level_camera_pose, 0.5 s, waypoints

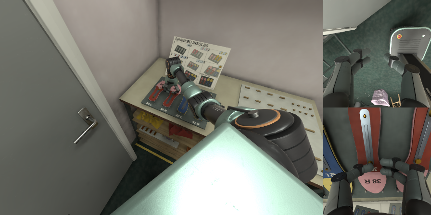R 66 634 630, 0 100 0, -89 0 46, 13, tips 0 -16 131, 12 14 131, -12 14 131. L -326 738 -121, -8 99 -10, 86 12 49, 30, tips 0 24 145, 12 -23 147, -12 -23 147. Base. Head -36 52. Camera 1512, 0 79 61, 100 0 0
R516658407500600500411500546013t500500500i500500500m500500500 L419685220492599490586512549030t500500500i500500500m500500500 B500500500 E500500

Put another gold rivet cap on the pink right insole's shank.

R517656407500600500411500546012t500501499 L419685219491599490586512549030
